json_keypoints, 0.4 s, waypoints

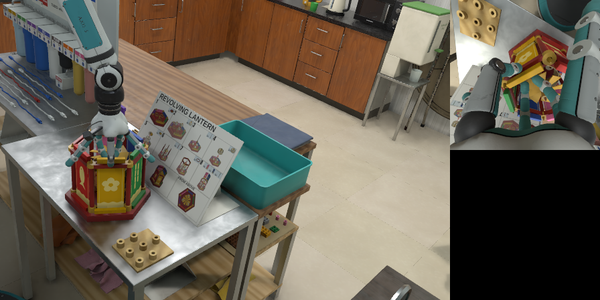R 404 -275 1013, 1 -2 -100, 56 83 -1, 27, tips 0 -22 146, 109 -36 133, 13 17 147, -13 17 147, -112 -36 130. Base. Camera -258 -1159 1715, 70 51 -50, 65 -75 14
{"arm": {"points": [402.9, -272.9, 1132.5, 390.9, -295.0, 1012.8, 417.4, -255.6, 1012.3], "thumb": [0.0, -21.8, 146.3], "index": [109.1, -35.5, 132.7], "middle": [13.1, 17.4, 146.8], "ring": [-12.9, 17.4, 146.6], "little": [-112.1, -36.1, 130.0]}, "base": [0.0, 0.0, 0.000]}

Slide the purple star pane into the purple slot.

{"arm": {"points": [404.5, -271.7, 1147.9, 393.8, -291.1, 1028.2, 417.4, -257.2, 1027.7], "thumb": [0.0, -18.3, 145.3], "index": [112.5, -36.4, 129.4], "middle": [10.6, 14.4, 145.8], "ring": [-10.4, 14.9, 145.6], "little": [-113.1, -36.3, 128.9]}}
